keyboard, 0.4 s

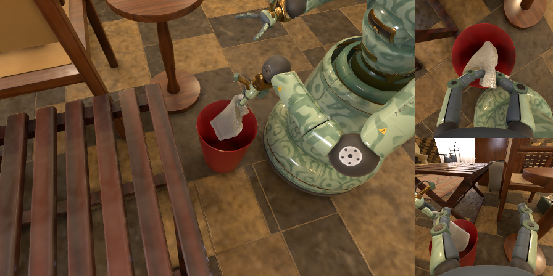R 121 463 634, -88 7 -48, -48 -9 87, 83, tips 0 -50 96, 0 49 97. L 99 573 444, -39 91 16, 36 0 93, 1, tips 0 10 94, 0 -2 91. Camera 996, 1 88 48, 100 -1 0

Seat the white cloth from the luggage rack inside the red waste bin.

L> a8 f85 w4 x1
